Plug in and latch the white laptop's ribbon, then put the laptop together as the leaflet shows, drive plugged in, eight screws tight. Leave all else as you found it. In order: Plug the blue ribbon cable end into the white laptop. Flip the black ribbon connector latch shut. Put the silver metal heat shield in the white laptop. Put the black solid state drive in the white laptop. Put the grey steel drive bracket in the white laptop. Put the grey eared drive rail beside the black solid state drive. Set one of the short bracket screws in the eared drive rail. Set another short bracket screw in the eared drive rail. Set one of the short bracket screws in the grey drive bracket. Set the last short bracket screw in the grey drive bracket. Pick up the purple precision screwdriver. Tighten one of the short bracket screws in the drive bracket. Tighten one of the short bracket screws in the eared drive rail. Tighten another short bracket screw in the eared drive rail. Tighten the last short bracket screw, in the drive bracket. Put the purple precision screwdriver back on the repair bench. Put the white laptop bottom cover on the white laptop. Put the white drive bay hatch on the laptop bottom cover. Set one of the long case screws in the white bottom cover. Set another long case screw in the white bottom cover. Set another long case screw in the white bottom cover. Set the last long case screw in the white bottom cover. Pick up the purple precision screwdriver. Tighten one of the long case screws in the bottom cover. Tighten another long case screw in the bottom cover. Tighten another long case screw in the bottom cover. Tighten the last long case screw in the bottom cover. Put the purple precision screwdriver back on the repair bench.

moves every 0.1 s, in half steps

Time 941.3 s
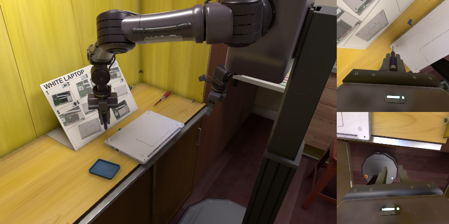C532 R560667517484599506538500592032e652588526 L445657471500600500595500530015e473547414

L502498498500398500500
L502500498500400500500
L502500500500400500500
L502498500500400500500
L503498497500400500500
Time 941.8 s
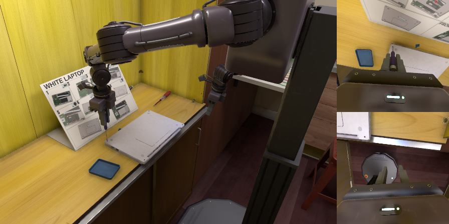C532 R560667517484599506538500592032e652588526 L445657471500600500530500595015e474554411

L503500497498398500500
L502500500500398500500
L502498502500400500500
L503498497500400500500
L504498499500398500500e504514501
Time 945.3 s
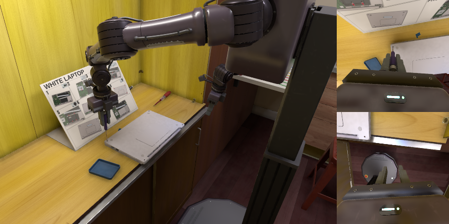C532 R560667516484598506538500592032e652588526 L445657470501600500579500561015e473550414

L502504500500604500500
L502504500502604502500
L502504500502604500500
L502504500502604500500
L502504500502604500500
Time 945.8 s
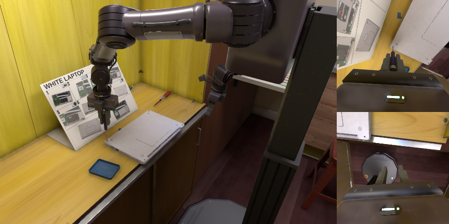C532 R560667517484598506538500592032e652588526 L445657471500600499595500470015e473544418

L502502500502598500500e500490510
L502498500500562500500
L502494498500516500500
L502494498502462500500
L503496497502420502500
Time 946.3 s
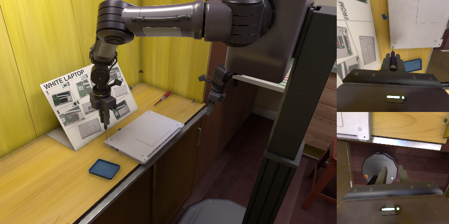C532 R560668517484599506538500592032e652587526 L445657471500600500581500441015e473542418

L503498495500404500500
L501498496500400500500
L502500498500400500500
L502500498500398500500
L502498498500398500500
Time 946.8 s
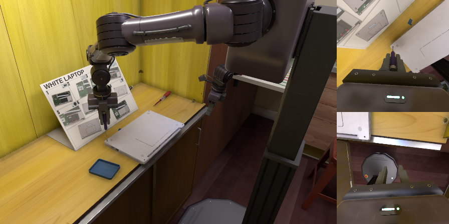C532 R560667517484599506538500592032e652587526 L445657470500600500598500521015e473549413

L502498500500400500500
L502500500500400500500
L502500498498400500500
L502498498500400500500
L504498499500398500500e504514499
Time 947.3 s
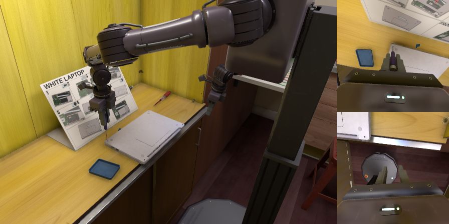C532 R560667517484599506538500592032e652587526 L445657471500600500530500595015e474555411

L503500497500398500500
L502498500500400500500
L502498500500400500500
L504500499500398500500
L504500499500398500500e505514503
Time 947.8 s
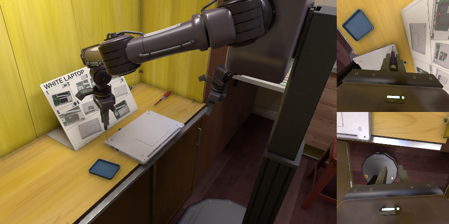C532 R560667517484599506538500592032e652588526 L445657470500600500439500579015e476560409

L502498500500400500500
L502498502500400500500
L502500500500400500500
L502500498500400500500
L502498498500398500500
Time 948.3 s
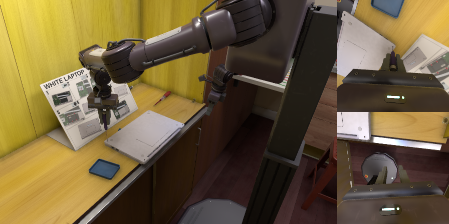C532 R560667517484599506538500592032e652588526 L445657471500600500400500496015e478564408

L502498500500398500500
L502500500500406500500
L502502500500442500500
L502504498500480500500
L502504500
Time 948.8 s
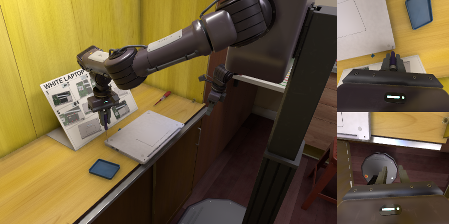C532 R560667517484599506538500592032e652588526 L445657471500600500423500437015e479568409

L502504500500500500500
hold
hold
L503504497500542500500
L503504497500582500500
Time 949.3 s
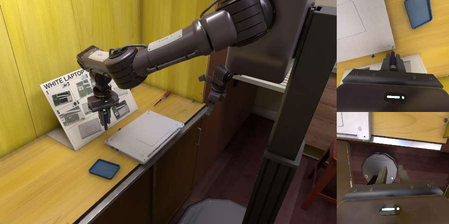C532 R560667517484599506538500592032e652588526 L445657471500600500416500446015e479568409

L502504498500598500500
L502504498500598500500e491478504
L502504498500600500500
L502504498500600500500
L502504498500600500500
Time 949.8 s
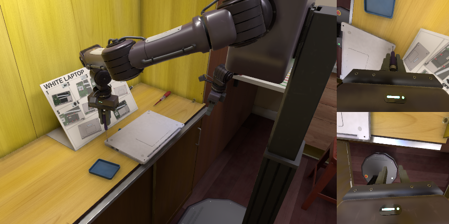C532 R560667517484598506538500592032e652588526 L445657471500600500406500533015e477562410

L502504498500598500500
L502504498502598500500
L502504498502600500500
L502504498500600502500
L502504498500600502500
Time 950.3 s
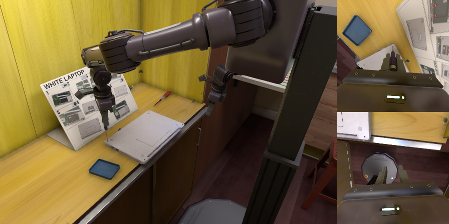C532 R560667517484598506538500592032e652588526 L445657471500600500468500595015e475558411

L502504498500600500500
L500504498500600500500e494476511
L502504498500600500500
L502502498500594500500
L502496498500560500500
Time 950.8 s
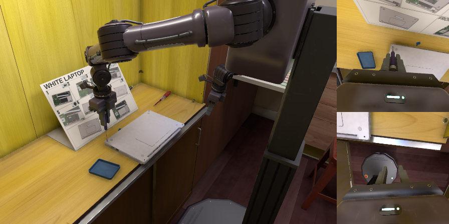C532 R560667517484599506538500592032e652588525 L445657471500600500554500584015e474552413

L502490498502514500500
L502486498502458500500
L503488495500414500500
L503492497498396500500
L502494500500400500500
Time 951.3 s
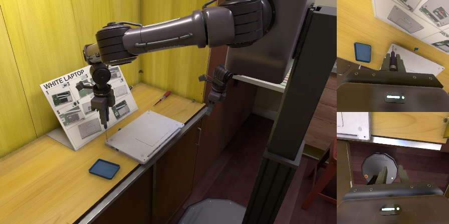C532 R560667517484599506538500592032e652588525 L445655470500600500522500597015e474554410

L502496500500438500500
L502498498
hold
L502498498500500500500
L502498500
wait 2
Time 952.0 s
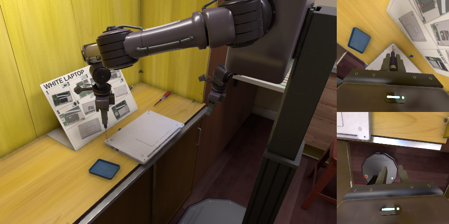C532 R560667517484599506538500592032e652588525 L445655470500600500485500599015e474556410

hold
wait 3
L503508497
L503516497
L503514497
L502508500
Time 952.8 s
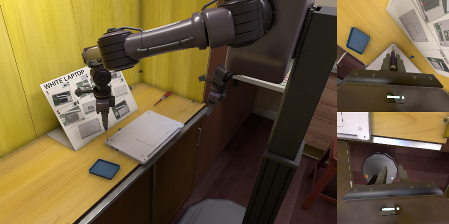C532 R560667517484599506538500592032e652588525 L445657470501600500485500599015e475557410

L502504500
hold
L502506498
hold
hold
L502500498
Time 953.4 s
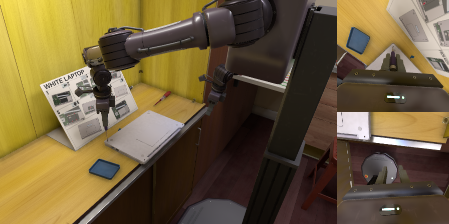C532 R560667517484599506538500592032e652588525 L445657470500600500485500599015e475557411

L502496498
hold
L500496500
L502500500
L502506500
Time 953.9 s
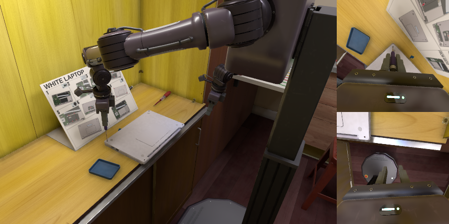C532 R560667517484599506538500592032e652588525 L445657470500600500485500599015e475557410

hold
hold
hold
L502506498500544502500
L502506498500590502500e494480511
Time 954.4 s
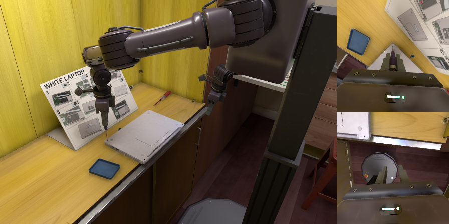C532 R560667517484599506538500592032e652588525 L445657471500600500498500600015e475556411

L502506498500608500500
L500506498500602500500
L502506498500566500500
L502504498500526500500
L502492498
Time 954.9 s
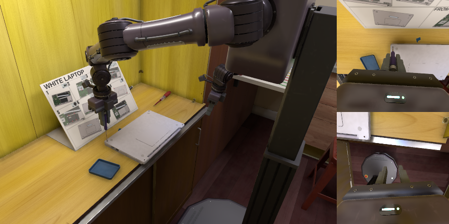C532 R560668517484599506538500592032e652588525 L445657471500600500561500579015e474551413

L502482498
L502482498
L503490497
hold
hold
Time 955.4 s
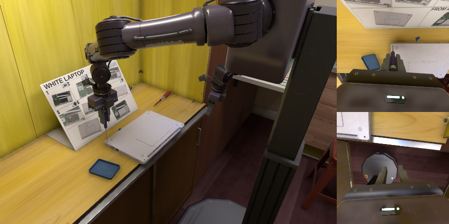C532 R560667517484599506538500592032e652588526 L445655470500600500562500579015e473550412

hold
hold
hold
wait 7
L503488497
L505476497
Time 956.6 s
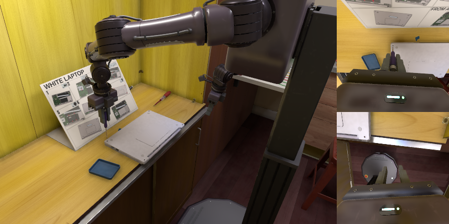C532 R560667517484599506538500592032e652588526 L445653470500600500562500579015e473550411

L505476497
L505482497
L503488497
hold
hold
hold
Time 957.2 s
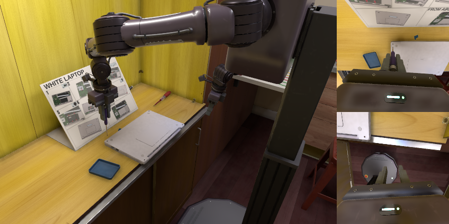C532 R560667517484599506538500592032e652588526 L446650470500600500562500579015e473548410

B500496500
B500486500
B499473500
B499460500
B499451499
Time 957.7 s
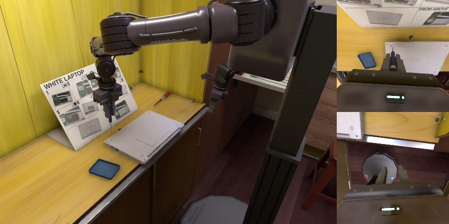C532 R565667524484599507538500592032e658588534 L451651478501600500562499579015e478548418

B499447499
B498448500
B498453500
B499462500
B500475500
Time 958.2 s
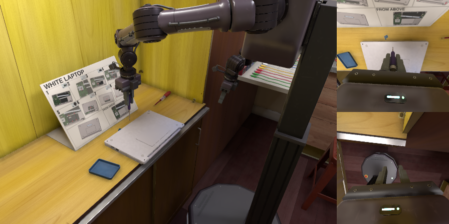C532 R581668548484598506538501592032e673588557 L467650502500600499562500578015e493548441

B500489500
hold
hold
hold
hold
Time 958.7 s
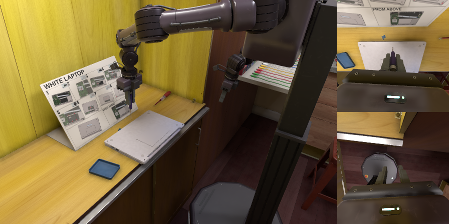C532 R581667549484599507538500592032e674588559 L467651503501600500562500579015e494548443

hold
hold
hold
hold
hold
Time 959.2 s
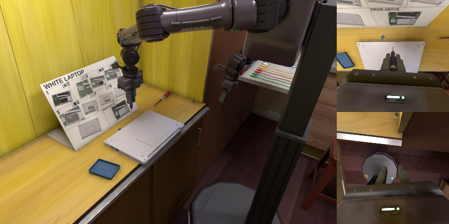C532 R582668550484599506538500592032e674588559 L468650504500600500562500578015e494548443

hold
hold
hold
hold
hold
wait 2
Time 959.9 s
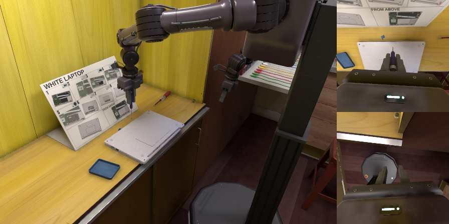C532 R582667550484599506538500592032e674588559 L468650504500600500562500578015e494548443

hold
hold
L505488505500484500500
L508480510500464500500
L515482523500440500500
L524492534500418500500
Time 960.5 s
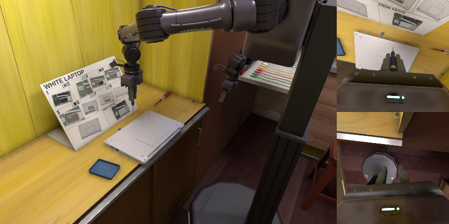C532 R582667550484599506538500592032e674588559 L470647508500600500532500595015e494548444

L524498536500404500500
L522500534500398500500
L521502532500398500500
L521502532500398500500
L521504530500396500500
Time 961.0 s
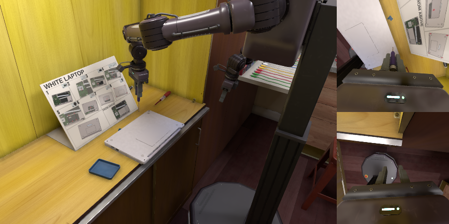C532 R582667550484599506538500592032e674588559 L476648517500600500441500580015e497556450

L518504529500396500500e507506531
L518502529500396500500e507502533
L518500529500396500500e507500533
L520504528500396500500e509506533
L519504531500396502500
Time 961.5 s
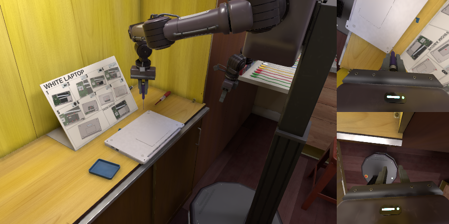C532 R582668550484599506538500592032e674588559 L480649525500600500400500505015e499557457

L521504532500398500500
L521508532500402500500
L521512530500414500500
L518514527500428500500
L512514516500450500500
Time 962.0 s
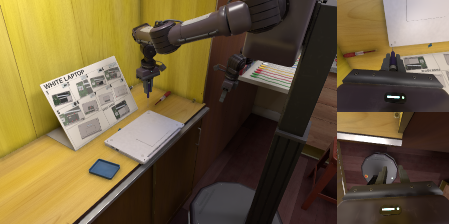C532 R582667550484599506538500592032e674588559 L485653534500600500434500425015e504564466

L507516505500470500500
L502510498
L502502498502496502500
hold
L502498498500500500500
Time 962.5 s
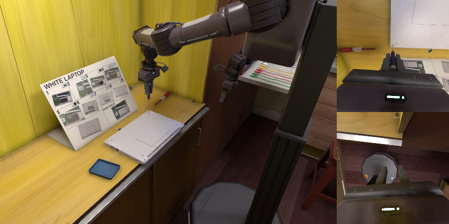C532 R582667550484599506538500592032e674588559 L486655535500600500441500419015e505565466

hold
hold
hold
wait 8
L505506495
L507512494
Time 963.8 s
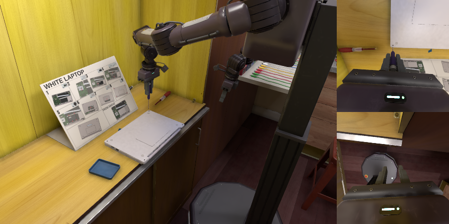C532 R582667550484599506538500592032e674588559 L486655535500600500441500419015e506565467

L505512495
L503508497
L502504498
hold
L502504498
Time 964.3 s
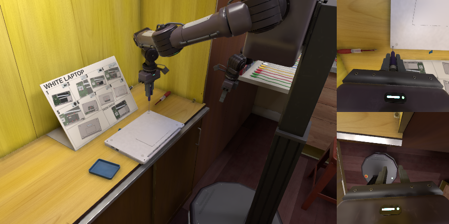C532 R582667550484598506538500592032e674588559 L486657534500600500441499419015e506566467

hold
L502504498502508500500
L502504498502542500500
L503504497500580500500
L503504497500598500500
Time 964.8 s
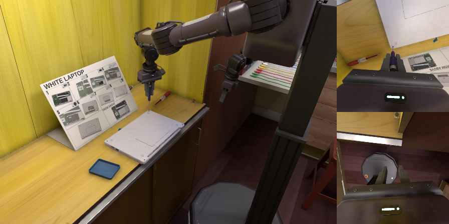C532 R582667550484599506538500592032e674588559 L487657534499600500419500441015e505565467

L501504496500602498500e493476508
L501504496500604498500
L501504496500604500500
L503504495500602502500
L501504496500602500500
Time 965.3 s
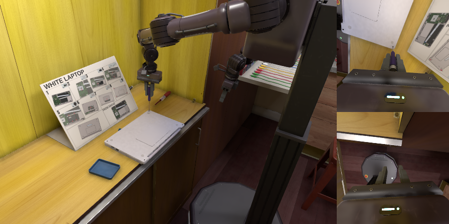C532 R582667550484598506538500592032e674588559 L487657534500600500409500541015e503559468

L501504496500602500500
L501504496500602500500
L501504496500604500500e499474515
L499504496500604500500
L500504498500602502500
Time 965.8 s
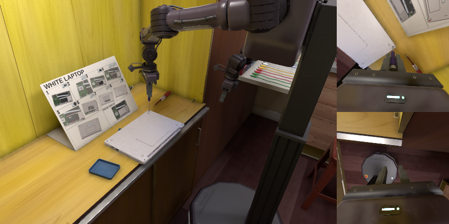C532 R582667550484598506538500592032e674588559 L487657534501600500472500596015e502553471

L500504498500602502500
L500504498500604502500
L500504498500602500500
L500504498502602500500
L500504498502602502500
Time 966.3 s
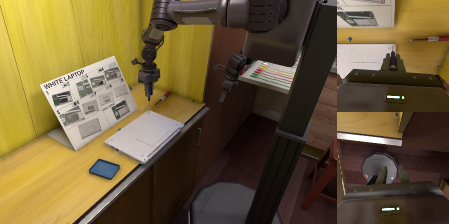C532 R582667550484599506538500592032e674588559 L486657534501600499569500572015e503546474

L500504498502604502500e502488510
L500504498502604502500e501498504
L500504498502602500500e501504504
L500504500500602500500e505506503
L502504500502602502500
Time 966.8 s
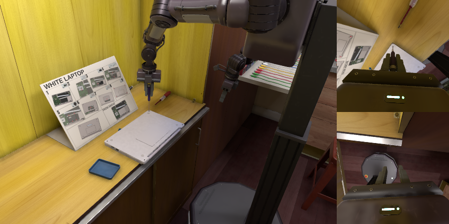C532 R582667550484599506538500592032e674588559 L486657534500600499599500485015e503544476

L502504500502596502500
L502498498502562500500
L502494498502516500500
L499494496500460500500
L502496498500420500500
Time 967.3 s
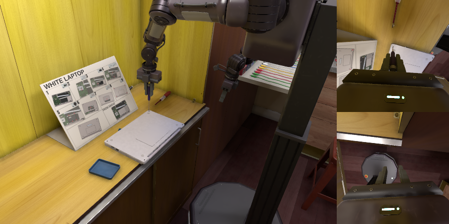C532 R582668550484599506538500592032e674588559 L486656534500600500596500471015e503542476

L501498496500402500500
L501498496500400500500
L501500496500400500500
L502500498500400500500
L500498498500400500500
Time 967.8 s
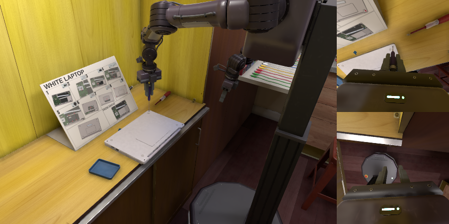C532 R582667550484599506538500592032e674588559 L486656534500600500579500561015e502549472

L502498498500400500500
L503500497500398500500e503520497
L501500496500398500500
L501498496500400500500
L503500497500400500500
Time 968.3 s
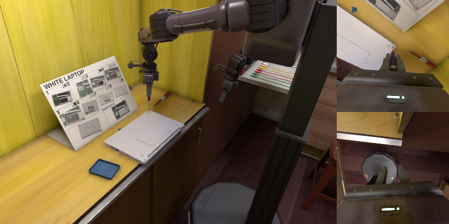C532 R582667550484599506538500592032e674588559 L486656534500600500496500600015e502555469

L502498500498400500500
L502498498498398500500
L503500497500398500500
L502500498500400502500
L502498498500400502500
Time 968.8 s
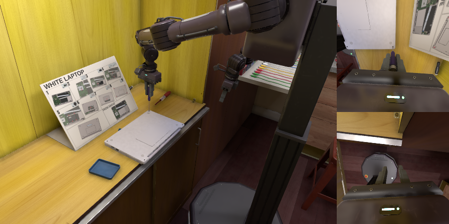C532 R582667550484599506538500592032e674588559 L487657534500600500416500554015e504562467

L502498498500398500500
L502498498502398500500
L502500500500400500500
L502500498500400500500e507512505
L502498498500400500500
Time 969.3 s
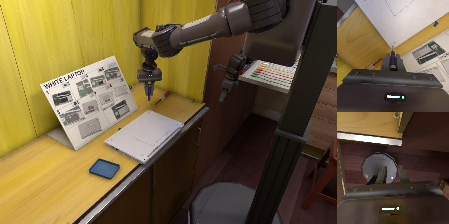C532 R582668550484599506538500592032e674588559 L487657534500600500407500462015e506567466

L502498498500400500500
L502500500500406500500
L502502498500442500500
L501504496500478500500
L502504498
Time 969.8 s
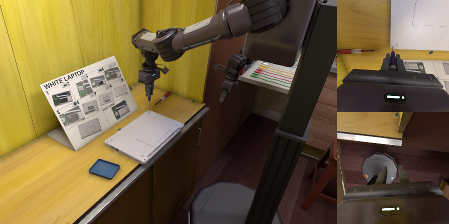C532 R582667550484599506538500592032e674588559 L487657534500600500441500419015e508570466

hold
hold
hold
L501504496502544500500
L501504496502588500500
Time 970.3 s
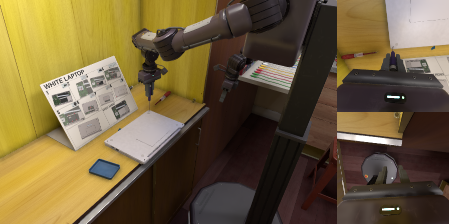C532 R582668550484599506538500592032e674588559 L487657534500600500425500434015e508569466

L501504496500602500500
L502504498500602500500
L502504498500604500500
L502504498502604500500e491478506
L502504498502604502500
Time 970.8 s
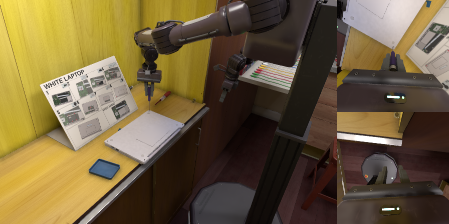C532 R582667550484598506538500592032e674588559 L487657534501600500402501522015e505565467

L502504498502604502500
L500504498500604500500
L500504498500604500500
L502504498502604500500
L502504498502604500500
